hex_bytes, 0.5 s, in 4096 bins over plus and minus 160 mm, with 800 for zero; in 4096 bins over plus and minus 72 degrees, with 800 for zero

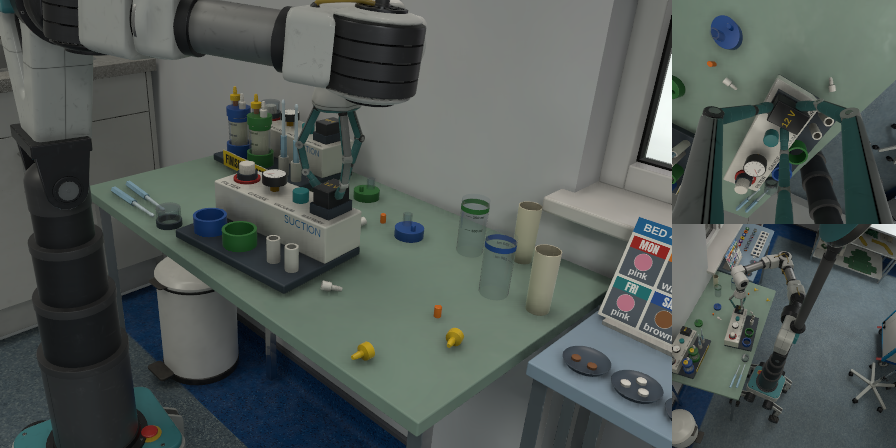R 10 453 1087, 0 100 0, -66 0 -75, 39, tips 0 -25 199, 23 14 200, -22 14 200. Base. Camera 1394, 1 44 90, 100 -3 0

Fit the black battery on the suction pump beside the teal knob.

7FD801843800800800DC48007AD8138AB846838766840839800800800
